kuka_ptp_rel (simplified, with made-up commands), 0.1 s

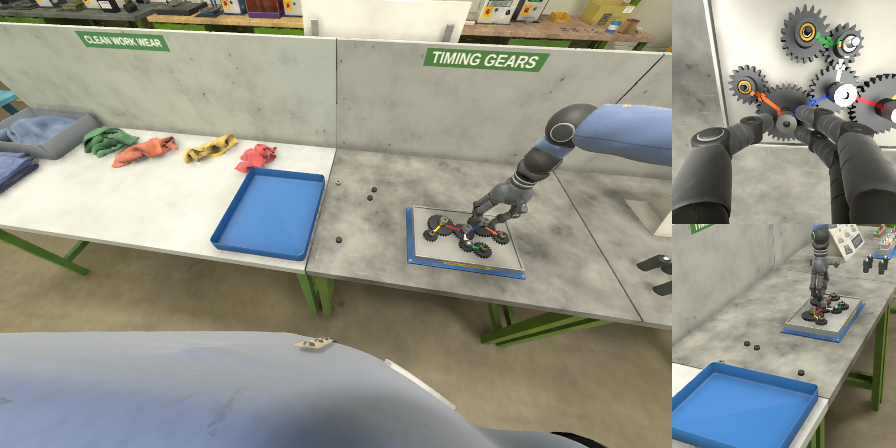R joints 101 45 -116 101 -70 3 45, 767 -314 75, 0 0 -100, -17 98 0, 28, tips 0 -26 177, 15 25 178, -15 25 178. Torso joints 720. Base. Camera 126 19 717, 54 21 -81, 35 -93 -1

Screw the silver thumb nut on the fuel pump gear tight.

PTP_REL {A1 0.38, A2 -0.08, A3 -0.62, A4 0.06, A5 0.48, A6 0.33, A7 -10.36}
GRIP(27.7)
